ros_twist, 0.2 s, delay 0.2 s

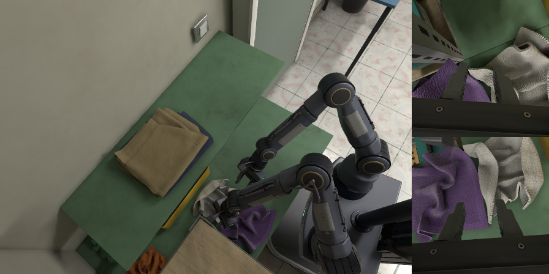R 459 90 920, 16 57 -81, 92 -38 -9, 40. L 497 261 864, 25 34 -91, 81 -59 0, 34. Base. Camera 374 346 2070, 26 -31 -91, -88 -47 -10

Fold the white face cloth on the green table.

right_twist: {linear: {x: 0.000, y: -0.055, z: -0.060}, angular: {x: -0.37, y: 0.02, z: 0.02}}
right_gripper: {position: 0.040}
left_twist: {linear: {x: 0.000, y: 0.000, z: 0.000}, angular: {x: 0.00, y: 0.00, z: 0.00}}
left_gripper: {position: 0.034}
cmd_vel: {linear: {x: 0.000, y: 0.000}, angular: {z: 0.00}}
